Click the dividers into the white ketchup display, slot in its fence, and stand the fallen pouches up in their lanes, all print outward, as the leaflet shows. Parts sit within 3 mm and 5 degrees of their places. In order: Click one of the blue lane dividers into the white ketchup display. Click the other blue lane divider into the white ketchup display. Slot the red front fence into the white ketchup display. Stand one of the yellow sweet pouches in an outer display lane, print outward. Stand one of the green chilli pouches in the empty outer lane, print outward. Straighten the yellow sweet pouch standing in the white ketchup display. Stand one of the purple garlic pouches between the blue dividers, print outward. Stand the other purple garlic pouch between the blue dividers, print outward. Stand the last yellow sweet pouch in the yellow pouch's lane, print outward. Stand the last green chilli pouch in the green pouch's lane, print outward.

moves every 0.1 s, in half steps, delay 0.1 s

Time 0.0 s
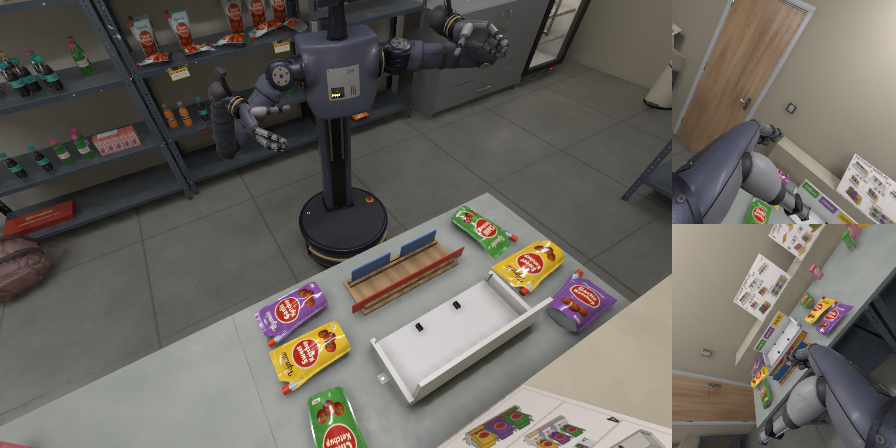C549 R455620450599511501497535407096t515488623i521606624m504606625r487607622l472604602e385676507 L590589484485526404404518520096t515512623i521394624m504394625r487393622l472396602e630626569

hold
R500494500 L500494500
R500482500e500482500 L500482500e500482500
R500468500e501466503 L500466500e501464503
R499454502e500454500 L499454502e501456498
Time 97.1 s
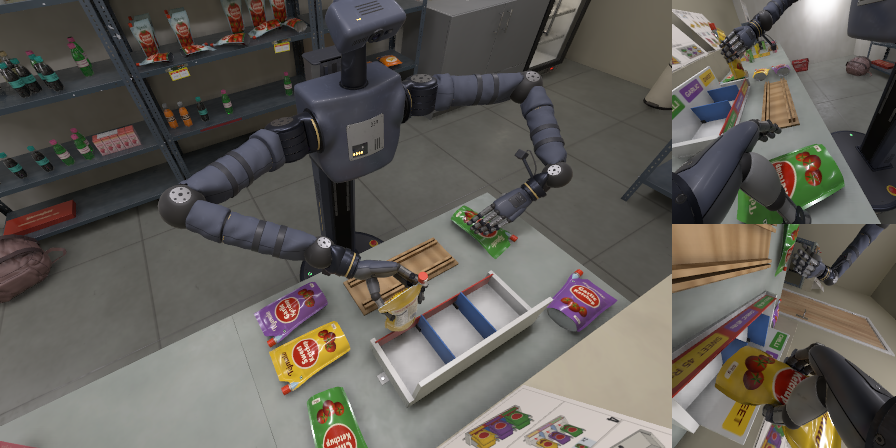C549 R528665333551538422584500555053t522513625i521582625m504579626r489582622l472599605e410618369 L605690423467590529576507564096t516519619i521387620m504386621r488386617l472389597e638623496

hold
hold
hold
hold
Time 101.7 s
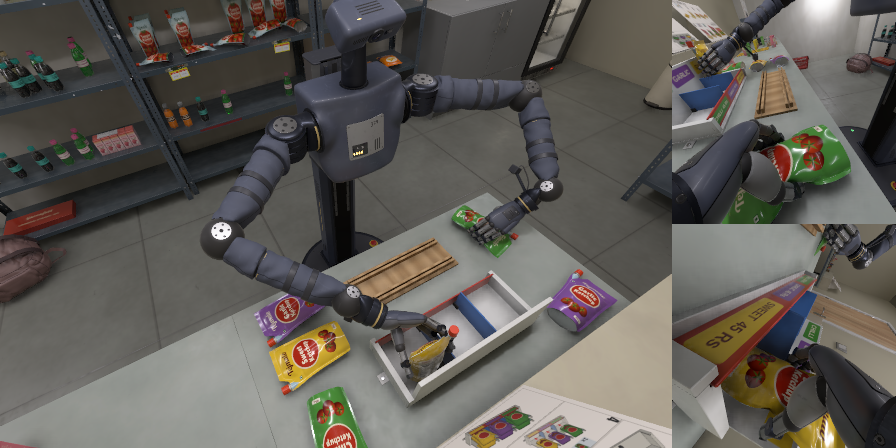C549 R541686311548535419584509553094t515488623i521594626m504601626r487600622l472604603e428635360 L605704423467590529576508564055t520488625i521417625m504419626r487416622l473402606e638628492

Ri500504499 Lr499493500
Lr499494499
Lr500498498
Lr500502498
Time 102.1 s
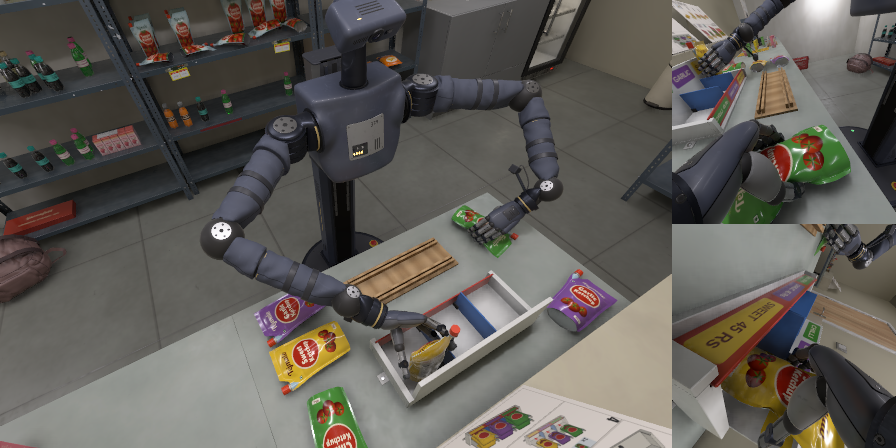C549 R541686311548535419584509553096t514483621i521599625m504605626r488604622l472604603e428635360 L605704423467590529576508564055t520488625i521417625m504418626r487410622l473402606e638628492

Lr501506499
hold
Lr500503501
Lr500501501
hold
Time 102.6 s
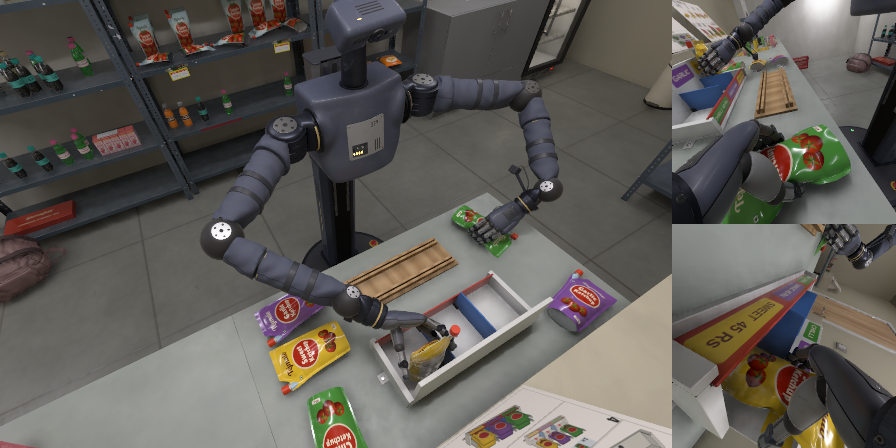C549 R541686311548535419584509553096t515483621i521599625m504605625r488604622l472604603e428635360 L605704423467590529576507564055t520488625i521417625m504419626r487413621l473402606e638628492

Lr500501501
Rt501505502i500503500m500502500r500503500l500501499 Lr500502501
R493492510t500497498i500514495m500509496r500510496l501504497 L500486500
R486480525 L500468500r500503500e501482506
R480470537i500514493l500506496 L494452494495500497500i500505500r500501500
R475462546t501497498i500508496l499505497 L488442482487502491500
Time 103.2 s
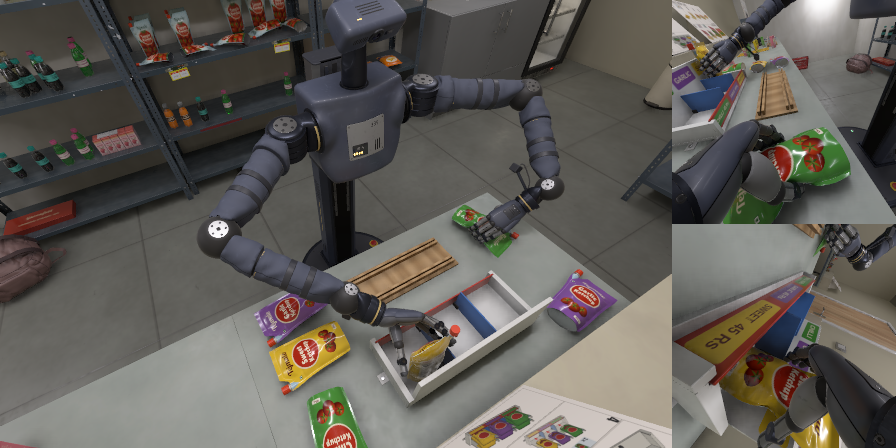C549 R539684313547535419584509553096t515482620i521608623m504612623r488612619l473604602e426633360 L605702423467590529577507564055t519488625i521417625m504419626r487414622l473402606e638627493

R463468545509506497500t502499499i500501499 L483444472478504486500
R455480540522514493500t501500500i500499501l499504497e456464519 L479450462473504480500r500500499
R449490534529518493500l499504497e457474522 L477460459471504479500
R450492529530518491500t500501500e456482524 L477464459470504480500
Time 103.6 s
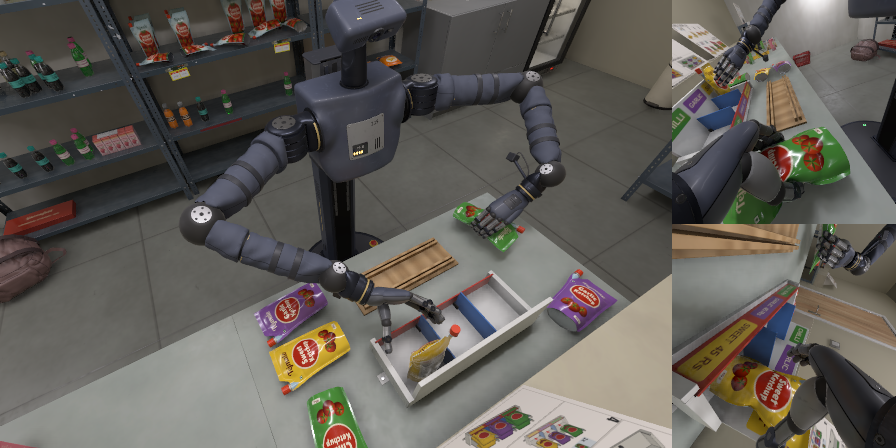C549 R532678323545539420587503550096t516480619i521614619m504614622r488614618l472608600e418625364 L602691417477596516579508561055t519488625i521417625m504419626r487414622l473402606e638623496

R452494526532518492500t499501500e458484528 L477468461468504479500e499492502
R451494523532520492500e461484527 L477470461468504479500e498488499
R452498521532520492500 L477474461470502480500e499488497
R454496520532520492500 L477474461470502480500e499486494
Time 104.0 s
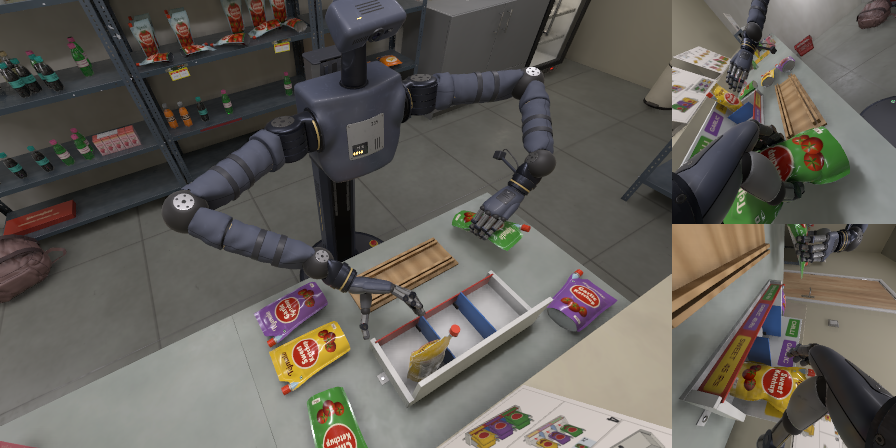C549 R521677329536555425593488536096t515481619i521614620m504614622r488614618l472610598e409621369 L598685407493600494582509556055t520488625i521417625m504419626r487414621l473402606e638620496

R453498517530520494500 L477474461468504479500
R453498517530520494500 L476474463468504479500
R453500517532520492500 L476476463468504479500
R455500518532520492500e460512539 L478476464468504479500
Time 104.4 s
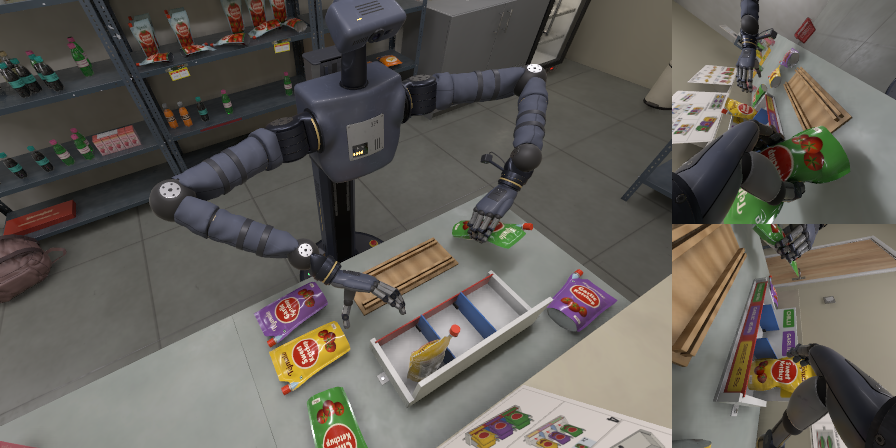C549 R510677333529570435596476517096t515481619i521614620m504614622r488614618l472610598e401619376 L594679398508596472585509553055t520488625i521417625m504419626r487414621l473402606e638617494

R456502516529522493500e462520540 L479476462469504482500
R454502515529522493500e465518542 L479478462469504482500
R454500515530520491500e466516545 L479480462468504479500
R456502516530520491500 L479478462468504479500
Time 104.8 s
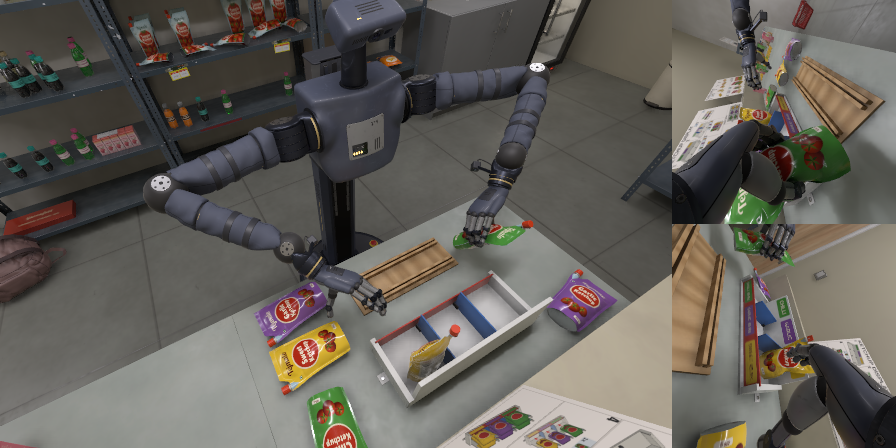C549 R500678337525582448595469495096t515481619i521614620m504614622r488614618l472610598e392622385 L590675389520585450587508548055t521488625i521417625m504419626r487414621l473402606e638615490

R456504516532522492500 L479478462468504479500
R456504516532522492500 L482482462468504479500
R457504515530522491500 L484482459468502479500
R457506515529522493500 L485482457468502479500
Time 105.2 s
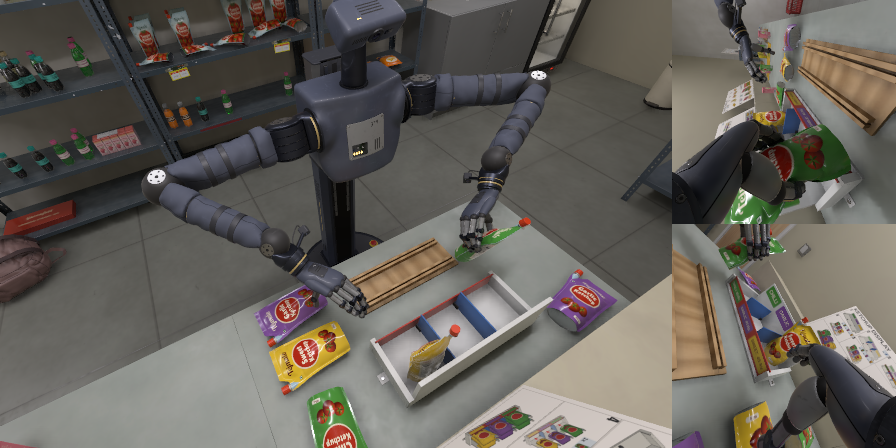C549 R489679342523591466589466470096t515481619i521614620m504614622r488614618l472610598e384627398 L586670378531564430590504544055t521488625i521417626m504419626r487414621l473402606e638623484

R457508515529522493500e477506542 L487484454468502479500
R456508516530522491500 L491488451470502480500
R456510516530522491500 L496492459477502485500
R455508514528522490500 L498494470485502490500
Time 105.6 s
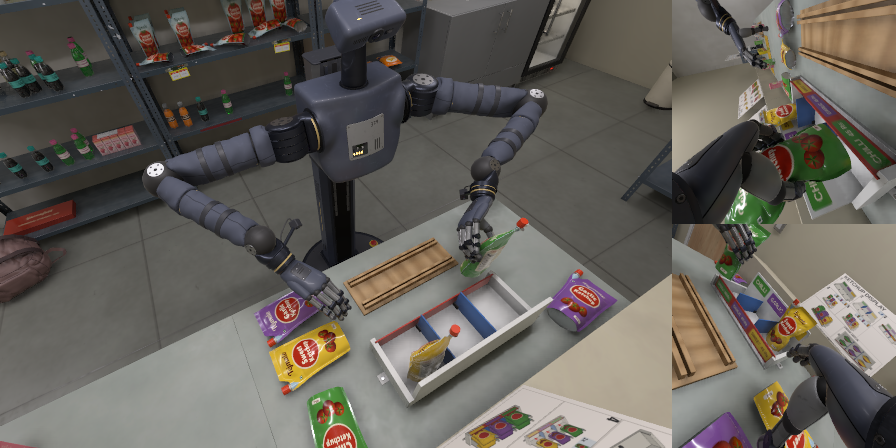C549 R481681345525595481582469451096t515481619i521614620m504614622r488614618l472610598e381628405 L584666369538545419590501543055t522488625i521417626m504419626r487414621l473402606e637630478

R455510514530520491500 L501496484492500495500
R455512514530520491500 L501498496
R456514512530520491500
R456518512530520491500e493514536
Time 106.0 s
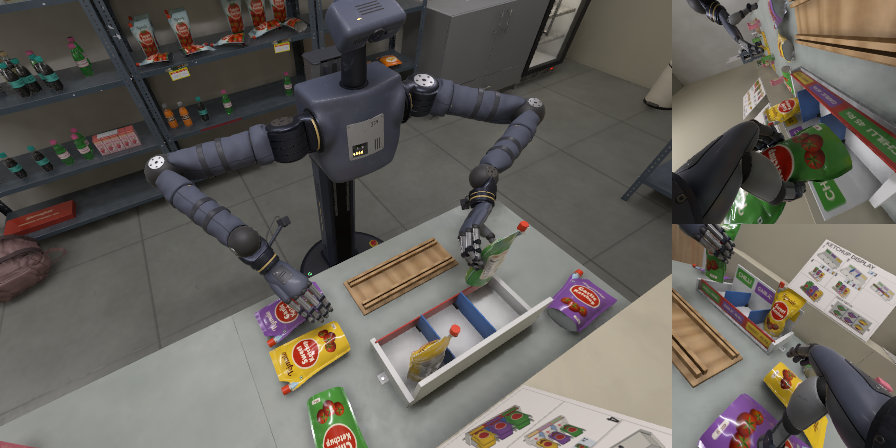C549 R471683349530595498570476433096t515481619i521614620m504614622r488614618l472610598e378630414 L584666364539538416591500542054t522488625i521417626m504419626r487414621l473402606e636634475

R456522512530520491500e495514533
R459526511528518490500e496508528
R467526510522514493500e496504521
R480518506512508496500e498500511
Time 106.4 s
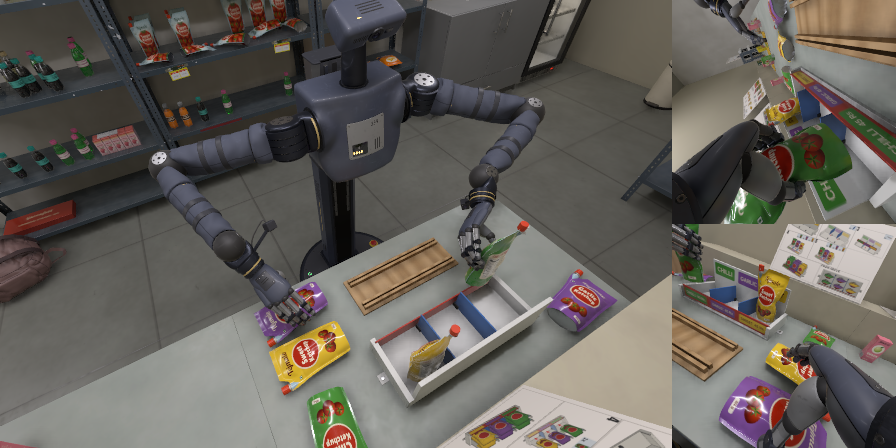C549 R462688352538591514558488419096t515481619i521614620m504614622r488614618l472610598e376632421 L584666364539537416591500542054t522488625i521417626m504419626r487414621l473402606e636634476

R491510503508504498500
R496504502
hold
hold
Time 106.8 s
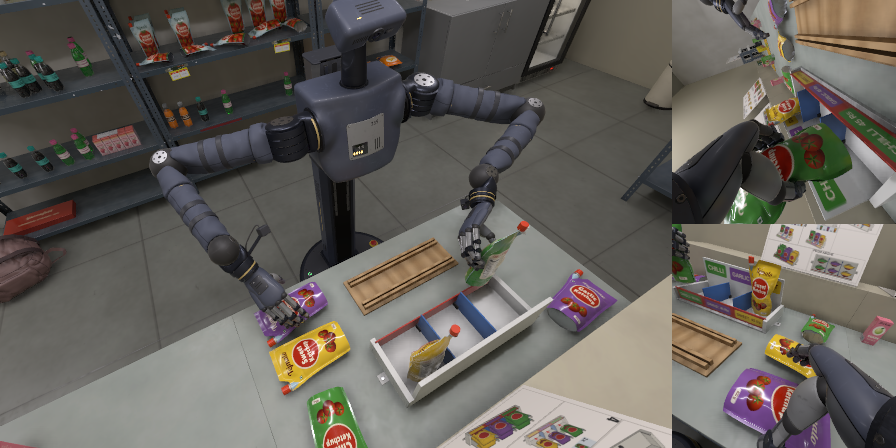C549 R460690353541589519554493416096t515481619i521614620m504614622r488614618l472610598e376632423 L584666364539537416591500542054t522488625i521417626m504419626r487414621l473402606e636634476

hold
hold
hold
hold
hold
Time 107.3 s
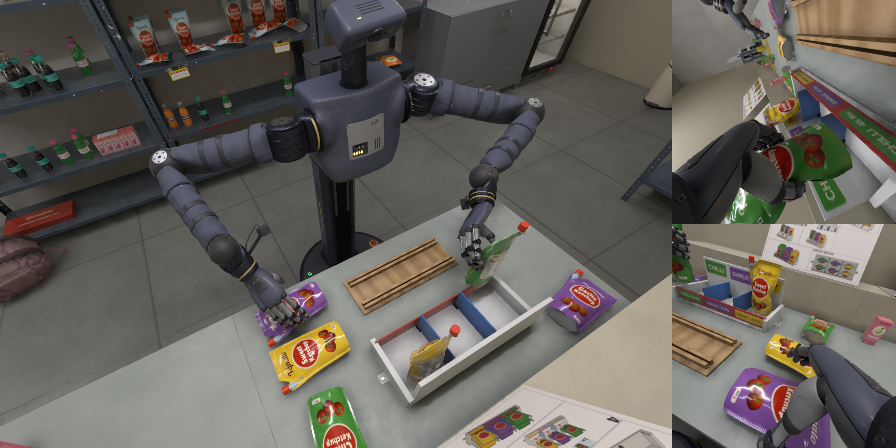C549 R460690353540590519554493416096t515481619i521614620m504614622r488614618l472610598e376632423 L584666364539537416591500542054t522488625i521417626m504419626r487414621l473402606e636634476

hold
hold
hold
hold
hold
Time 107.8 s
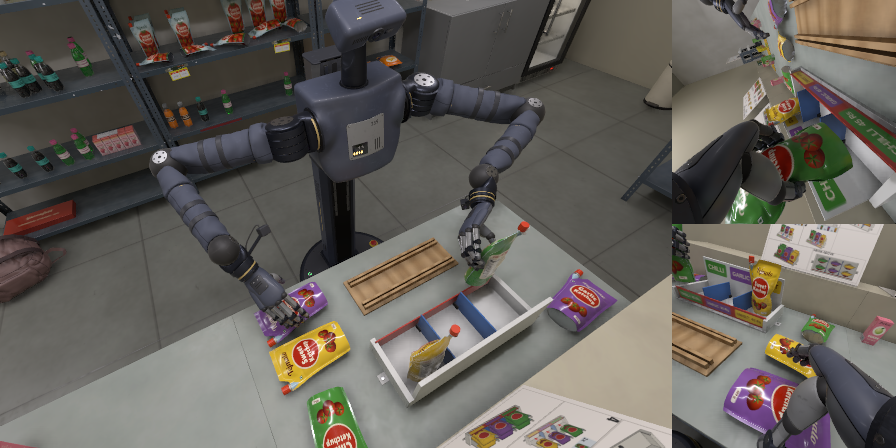C549 R460690353540590519554493416096t515481619i521614620m504614622r488614618l472610598e376632423 L584666364539537416591500542054t522487625i521417626m504419626r487414621l473402606e636634476

hold
hold
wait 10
L507504486498500496500
L518510469497500493500
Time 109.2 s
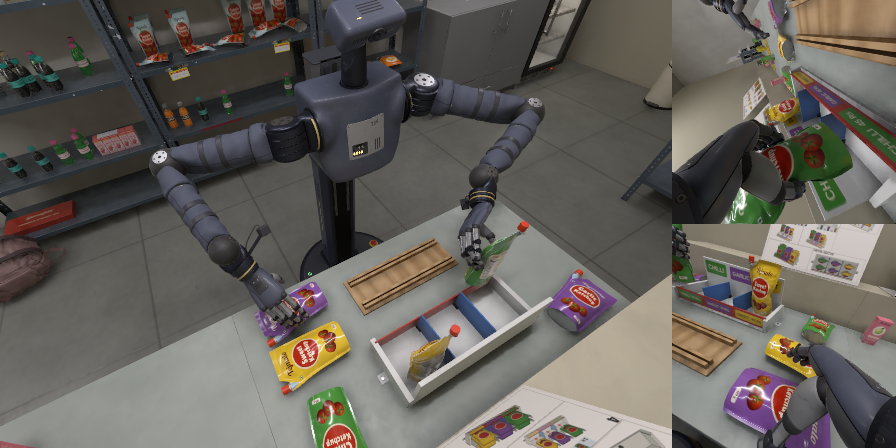C549 R460690353540590519554493416096t515481619i521614620m504614622r488614618l472610598e376632423 L584666364539537416591499542054t522487625i521417626m504419626r487414621l473402606e636634476

L528520449495500492500
L536528438495500490500
L534538436
L532544444
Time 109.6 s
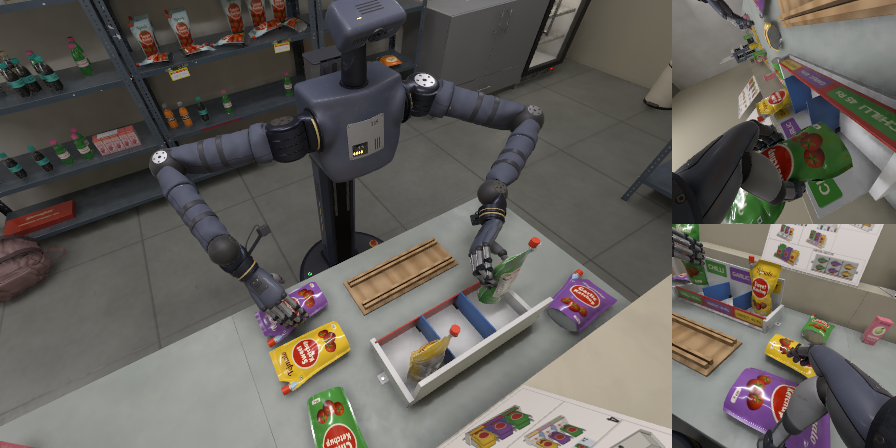C549 R460690353540590519554493416096t515481619i521614620m504614622r488614618l472610598e376632423 L591671352542532415590495542054t522487625i521417626m504419626r487414621l473402606e634637470

L524548456498500499500
L518544469
L509538482
L505530492
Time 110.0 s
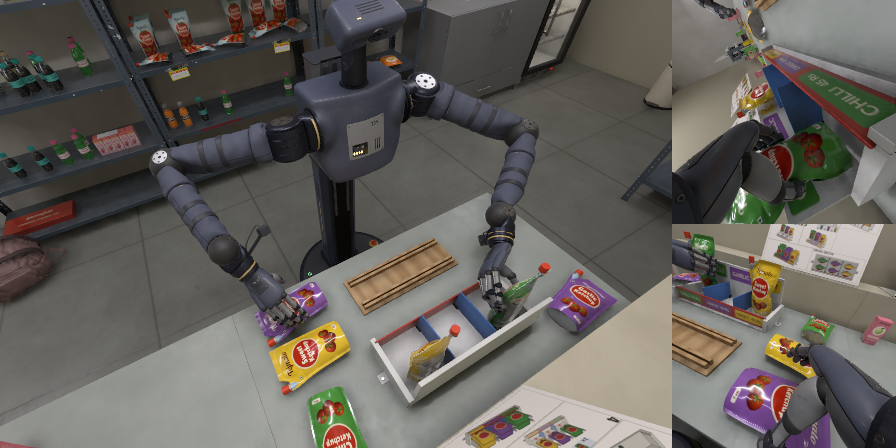C549 R460690353540590519554493416096t515481619i521614620m504614622r488614618l472610598e376632423 L596681343542531415590494542054t522487625i521417626m504419626r487414621l473402606e631644464

L501524498
L500518500
hold
L499502502
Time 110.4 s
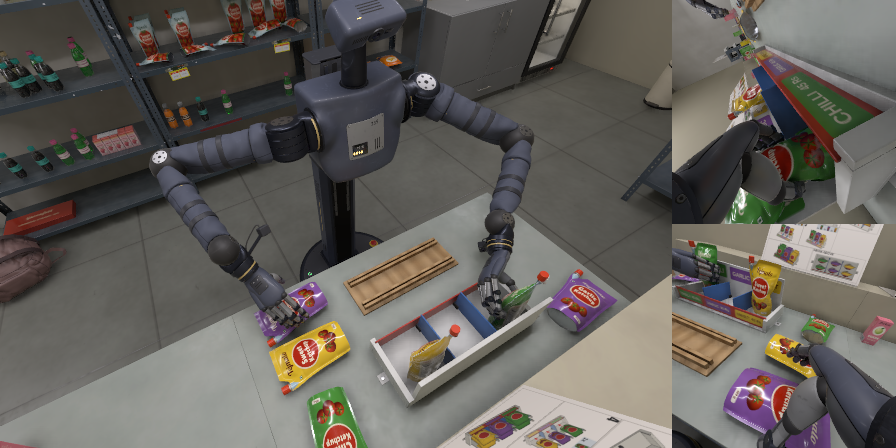C549 R460690353540590519554493416096t515481619i521614620m504614622r488614618l472610598e376632423 L596686342542531415590495542054t521487625i521417626m504419626r487414621l473402606e629649463

hold
hold
Lt498503500i500496500m500497500r500496500l500497499
Lt495515501i499496501m500485501r500489500l499493496
Lt495518500i499497501m500485501r500489500l499492496
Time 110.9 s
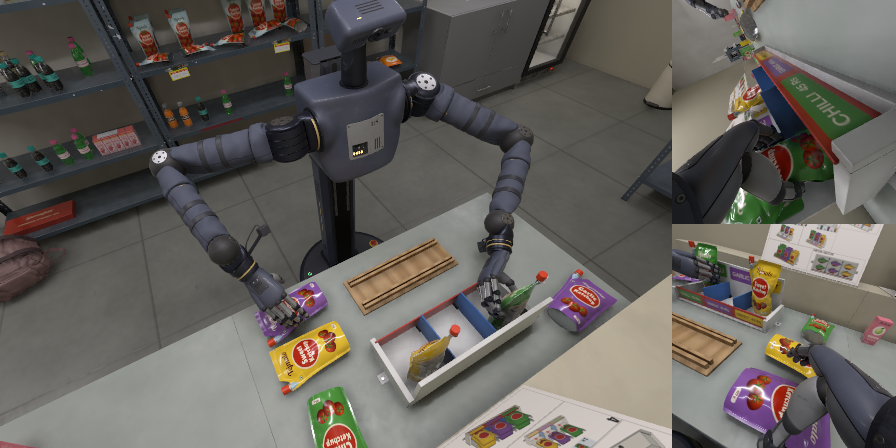C549 R460690353540590519554493416096t515481619i521614620m504614622r488614618l472610598e376632423 L596686342542531415590495542056t521488625i521416626m504418626r487413621l472401605e629649463

Lt495518498i499498501m500484500r500491500
Lt497513496i500497500m500485498r500493500
Li500496500r500494500
Li500496500r500494500l499498499
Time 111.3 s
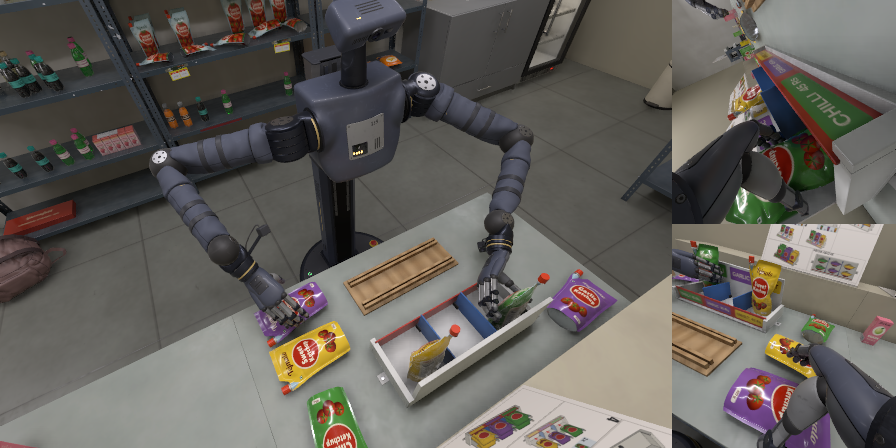C549 R460690353540590519554493416096t515481619i521614620m504614622r488614618l472610598e376632423 L596686342542531415590495542091t516510624i521409626m504398626r487400621l472395602e629649463

Lr500495500
Li500497500r500495500
Li500497500
Li500496499r500499500
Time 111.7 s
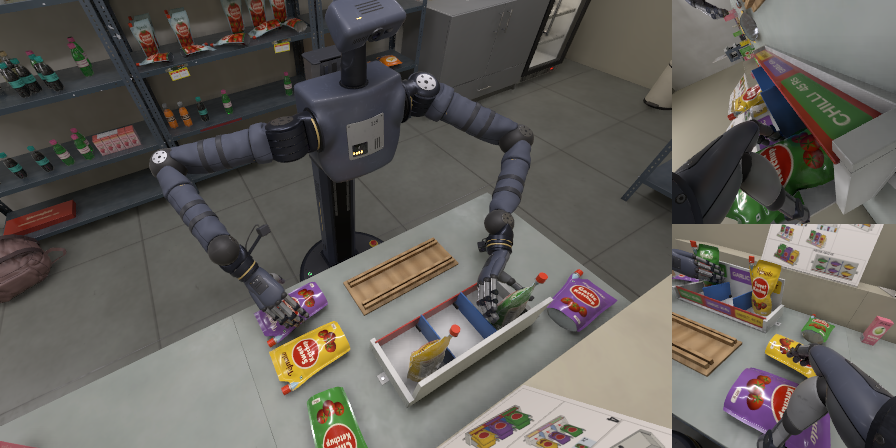C549 R460690353540590519554493416096t515481619i521614620m504614622r488614618l472610598e376632423 L596686342542531415590494542096t515514622i521404626m504392625r487392621l471393601e629649463

Li500496499
Li500496499
Li500498500
R504498498497498501500t500502501i500498501m500499501r500496502l500498502 L496494507i500492497m500498499r500498499l501500499
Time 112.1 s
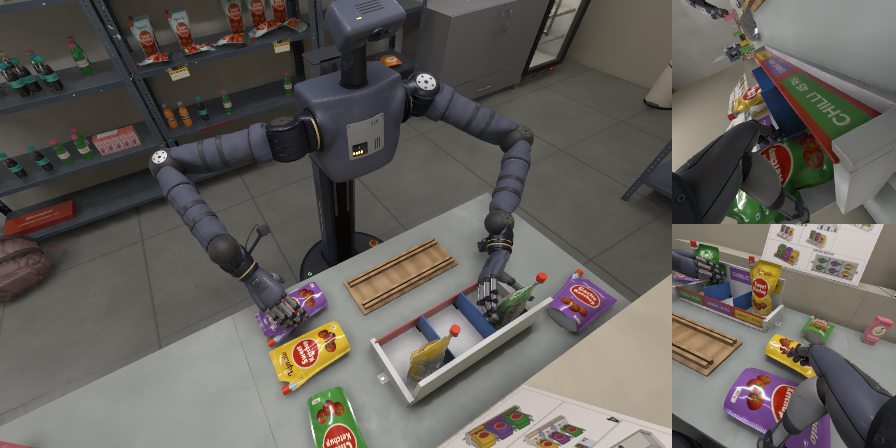C549 R460690353540590519554493416096t515481619i521614620m504614622r488614618l472610598e376632423 L596686342542531415590494542096t515514622i521398625m504392625r487392621l471393601e629649463

R512494496492494502500t500510503i500494502m500496501 L490484520t500506497i500489495m500494497r500494496l501496497
R524490492486488503500t500503501i500498501m500498500 L484472532m500494497l501496497
R535486487478482505500t500511503i500494502m500496501 L480466542t500504497l500496497e516472523
R541484484474478507500t500518504i499491503m500495501 L482460543500498507500t500501499m500499499l500497497
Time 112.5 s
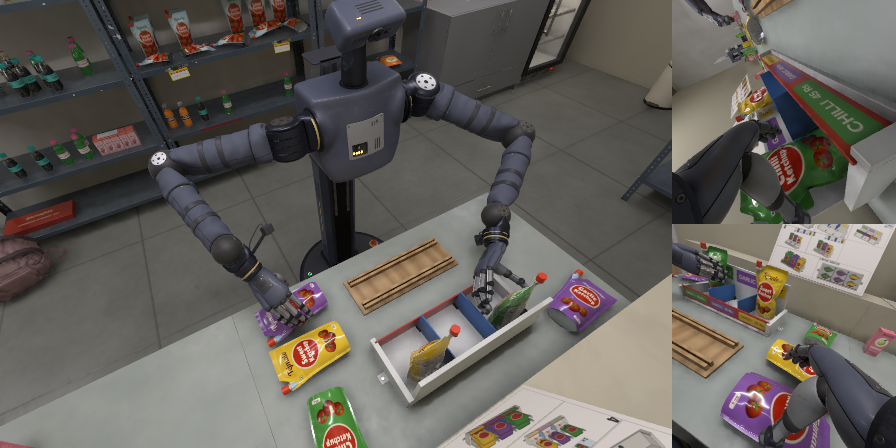C549 R463689351538591514560487421096t515487621i521610621m504611622r488610620l472608600e377631420 L593682347542531415590495542096t515520619i521388621m504387622r487386618l472391599e631647466

R544484484472478506500t500522504i499489503m500494501 L493454541501492520500
R547486483471476505500t500492498i500505499m500502500 L504454538503486528500
R547486483470476506500t500483496i500508498m500503500 L511454534503484533500
R547488483470476506500 L517458528501484534500
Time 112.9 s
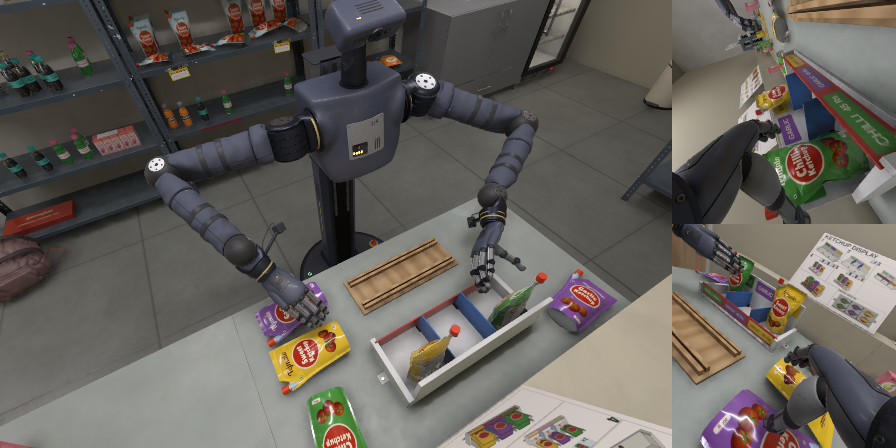C549 R474686346531595498575474439096t515492623i521608623m504609623r488610620l472608600e379629409 L593672357542540419586511550096t515520619i521387620m504387622r487386617l473392599e634642475

R546490485471478505500 L521460523503484533500
R544492484472478506500 L524462518503484533500
R544492484471476505500t500499500 L526464515503484533500
R546492485471476505500 L528470511503482533500
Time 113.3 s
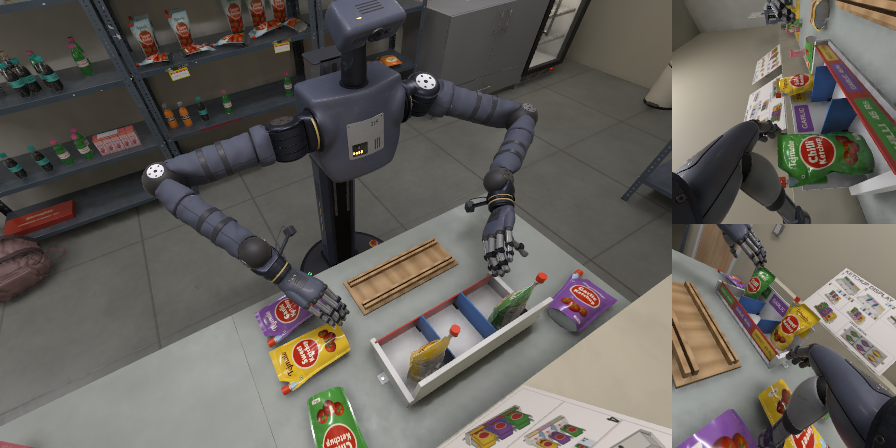C549 R483684343529594485584467457096t515485621i521610622m504610623r488610620l472608600e382627402 L597665361541550424576528559096t515520619i521387620m504387622r487386617l473392599e636641480

R546494485471478505500 L529472510504482531500
R546494485471478505500 L532476506505482532500
R543494485470478506500 L536478504505482532500
R543494485468478505500 L535482501505482532500
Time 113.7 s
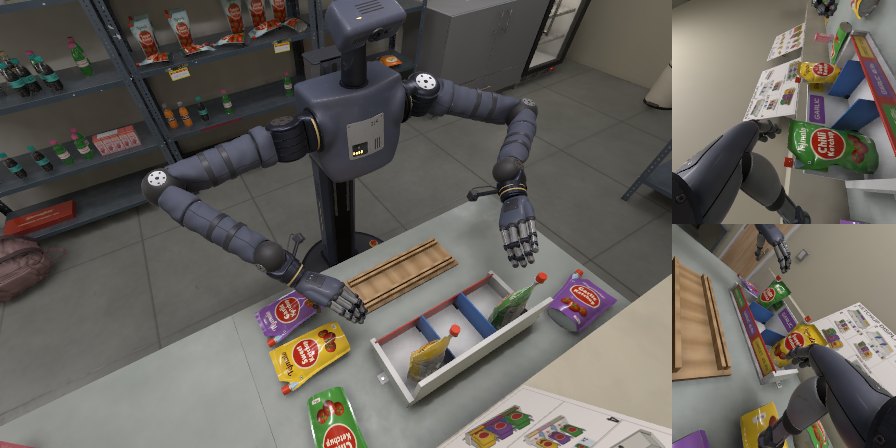C549 R493682339530590469591463481096t515484621i521610622m504610623r488610620l472608600e388625392 L603659363536562431558543569096t515520619i521387620m504387622r487386617l473392599e636639484

R545494486469478504500 L539488499506482530500
R544494488469480504500 L541494496506482530500
R544496488468480505500 L541500496508480532500
R545496489468480505500 L540504493508480532500
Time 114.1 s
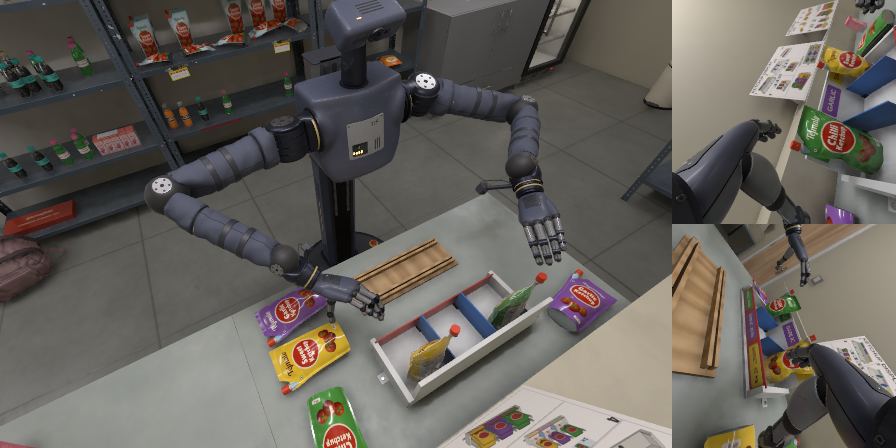C549 R503681335533582453594465504096t515484621i521610622m504610623r488610620l472608600e394623384 L611658363529573439537551578096t515520619i521387620m504387622r487386617l473392599e637638486

R544496488468482505500 L540508493509482530500
R544496488468482505500 L542514491509482530500
R544498488468482505500 L542520491509480530500
R545498489466482504500 L542524491509480530500
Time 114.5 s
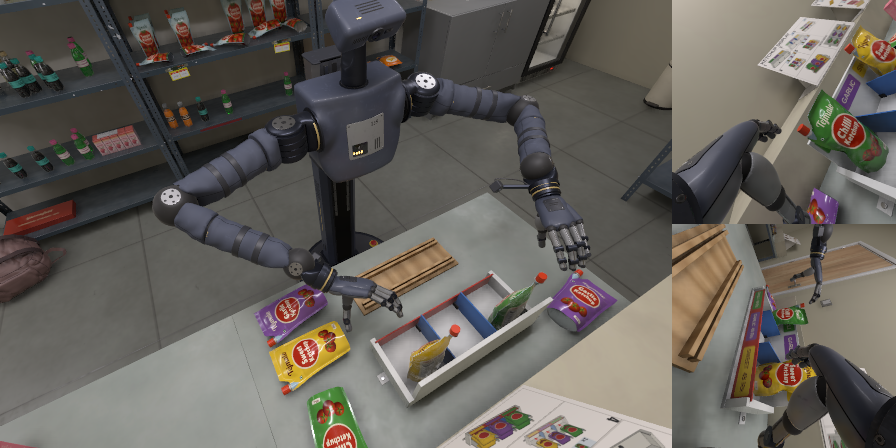C549 R513680332537571440593472525096t515484621i521610622m504610623r488610620l472608600e400625377 L620661362519583447513551585096t515520619i521387620m504387622r487386617l473392599e637637485

R545498489465484506500 L544524491509480530500
R545498486465484506500 L543526490509480530500e500494486
R546500485466484504500 L543530490509482530500e500494486
R547502483466486504500 L543532490510482528500e498502482
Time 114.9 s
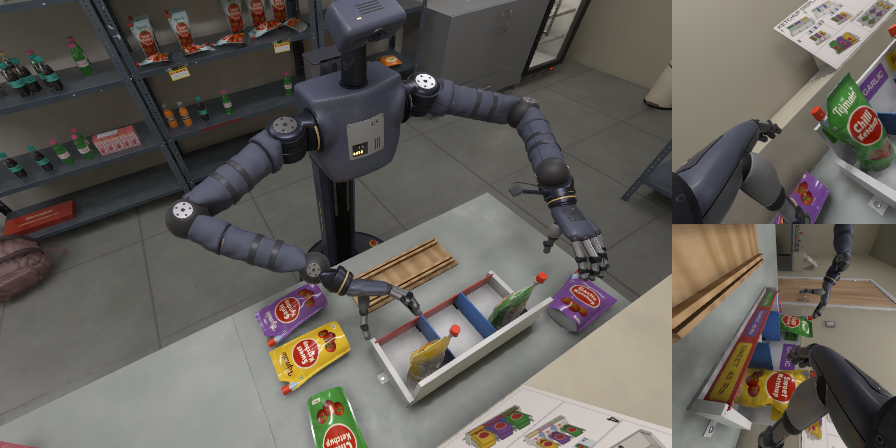C549 R523679329543555429589485542096t515484621i521610622m504610623r488610620l472608600e406631372 L629667360506589455489545589096t515520619i521387620m504387622r487386617l473392599e637638483

R546504480468488505500 L543534490512480529500
R542504480473490504500 L543536490512480529500
R531504482480492501500 L543536490510480528500
R518504488487496501500 L540540490509480530500
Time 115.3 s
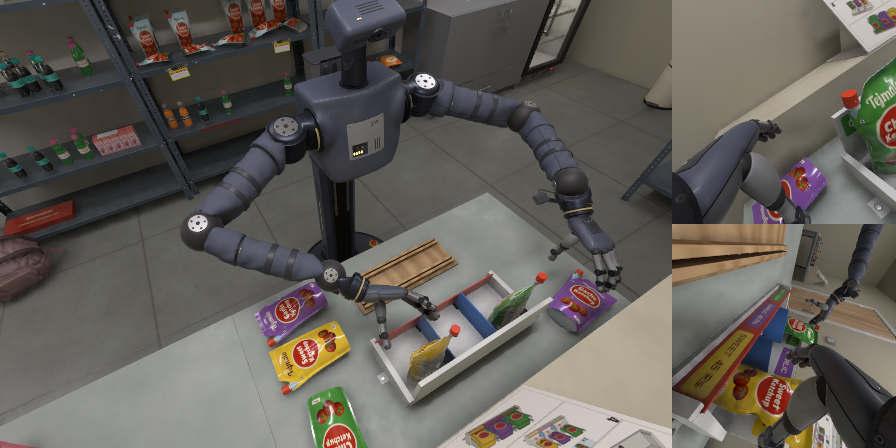C549 R533679325548540422586498552096t515484621i521610622m504610623r488610620l472608600e414636367 L638675358491593463467532589096t515520619i521387620m504387622r487386617l473392599e636638479

R506502494494498501500 L540542490509480530500
L540546490510482528500
L537548491511482527500
L530544494509484523500
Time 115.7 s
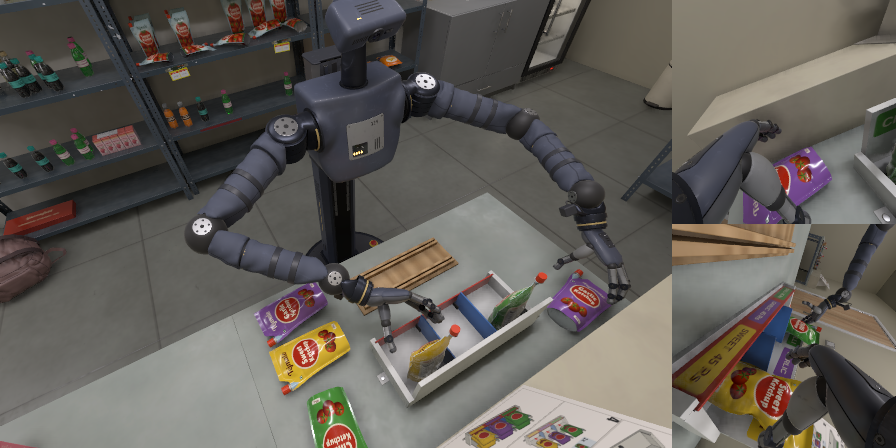C549 R534679324549537421585501553096t515484621i521610622m504610623r488610620l472608600e416638366 L646684356475591468449516585096t515520619i521387620m504387622r487386617l473392599e634641473

L521532497505490515500
L513520499503494507500
L504510498
L501502498500498500500
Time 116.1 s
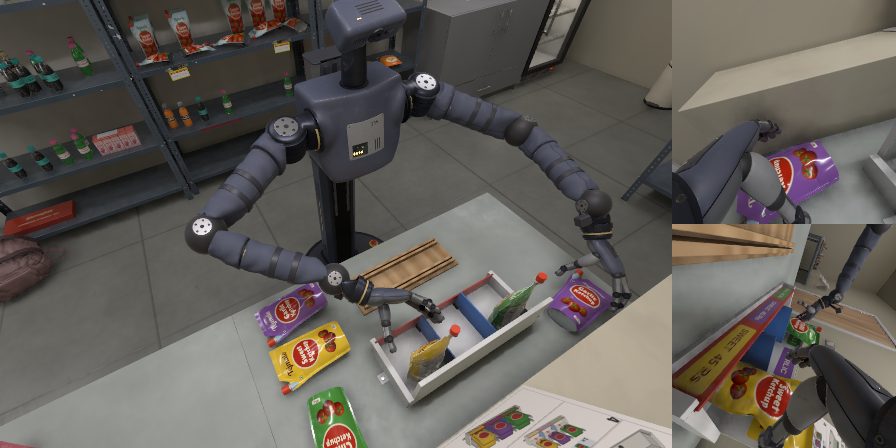C549 R534679324549537421585500553096t515484621i521610622m504610623r488610620l472608600e416638366 L650690355468590469442508581096t515520619i521387620m504387622r487386617l473392599e632644468

L500500500
L499498502500500500500
hold
hold
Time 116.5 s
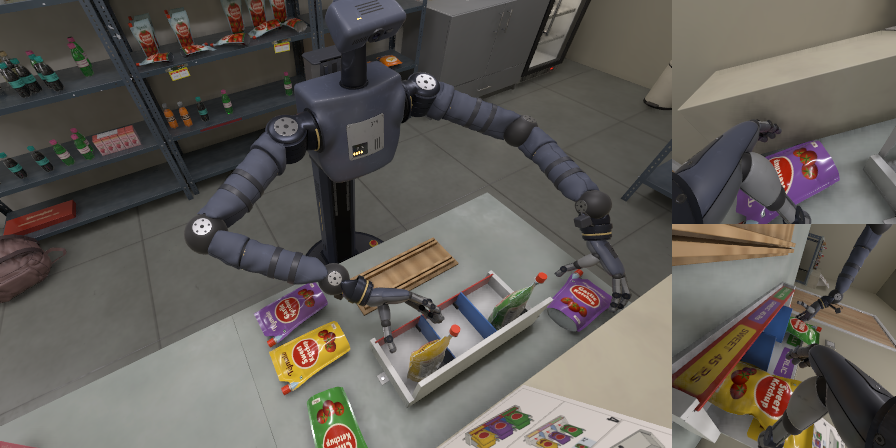C549 R534679323549537421585500553096t515484621i521610622m504610623r488610620l472608600e416638366 L649691355468590469442507581096t515520619i521387620m504387622r487386617l473392599e632644468

hold
R508508488
R514516475
R518522469
R517522466
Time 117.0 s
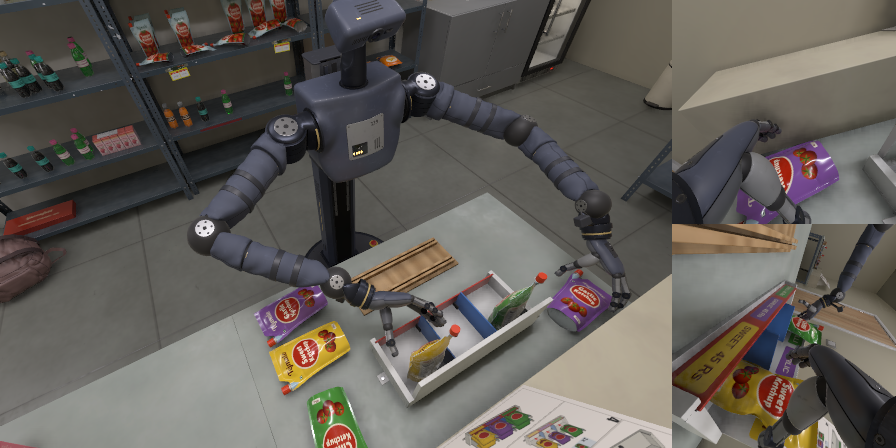C549 R536681321549537421585500553096t515484621i521610622m504610623r488610620l472608600e419639365 L649690356469590469442508581096t515520619i521387620m504387622r487386617l473392599e632644468

R515516469
R514508475 L500500500
R511504479
R510502480
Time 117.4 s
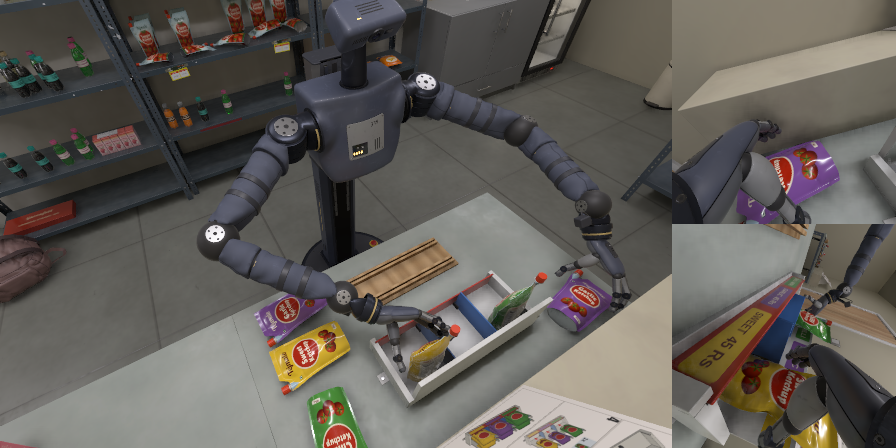C549 R539685314549538421585500553096t515484621i521610622m504610623r488610620l472608600e424640363 L650690355469590469442508581096t515520619i521387620m504387622r487386617l473392599e632644468

R505502489
hold
hold
hold
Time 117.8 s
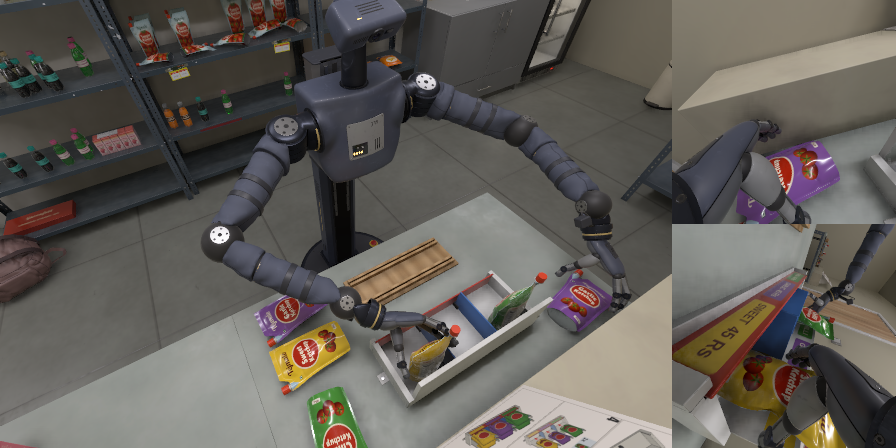C549 R541685312549537421585500553096t515484621i521610622m504610623r488610620l472608600e426640362 L650691355469590469442507581096t515520619i521387620m504387622r487386617l473392599e632644468

hold
Rt501505502i500496502m500497502r500497502l499498501
Rt503520505i501487504m500485502r500487503l499494504
Rt503523505i501485504m500485502r500485503
Rt503520503i501485503m500485501r500488502l500495503
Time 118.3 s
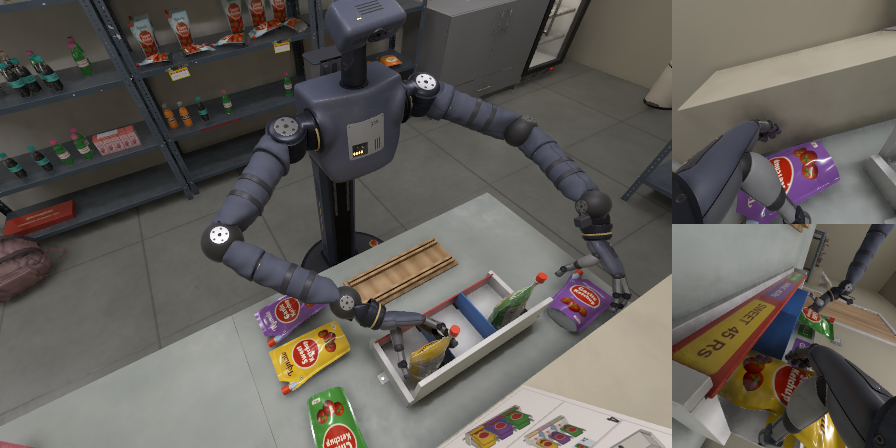C549 R541685312549537421585500553096t516490623i521605624m504605625r488606622l471606601e426640362 L650691355469590469442507581096t515520619i521387620m504387622r487386617l473392599e632644468

Rt502514501i500488502m500486500r500491500l501495502
Rt501512500i500490501m500487500r500493500l501497502
Rt501512499i500492500m500487500r500494499
Rt501511499r500494499l501497502
